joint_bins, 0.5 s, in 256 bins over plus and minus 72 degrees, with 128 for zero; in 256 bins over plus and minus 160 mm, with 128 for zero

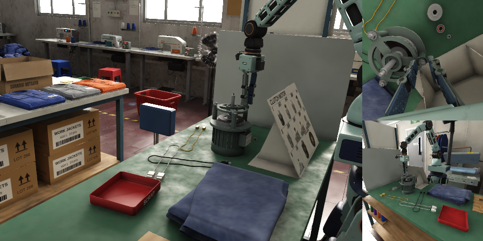R joints 13 27 -11 106 6 48 -12, 471 -174 214, 0 0 -100, -26 -97 0, 28. Torso joints 439. Base. Camera 64 1067 520, 48 -82 -31, -86 -51 5

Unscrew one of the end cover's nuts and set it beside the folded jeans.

107 131 101 128 145 130 220 52 128 128 128 128
